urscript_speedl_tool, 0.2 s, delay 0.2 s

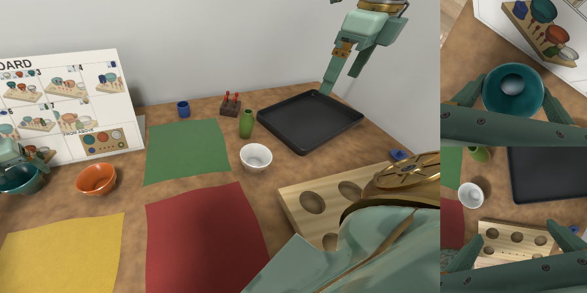R 258 183 365, 0 100 0, 79 0 62, 110. L -524 407 262, -10 99 14, 79 0 61, 91. Base. Head -38 47. Camera 449, 0 73 68, 100 0 0

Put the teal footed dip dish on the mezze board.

speedl(in_tool([0.000, 0.000, 0.000, 0.00, 0.00, 0.00]), a=5) # right
rq_move(0) # right
speedl(in_tool([0.000, 0.001, -0.120, 0.00, 0.00, 0.00]), a=5) # left
rq_move(55) # left
set_base([0.000, 0.000, 0.00])
set_head([0.00, 0.00])
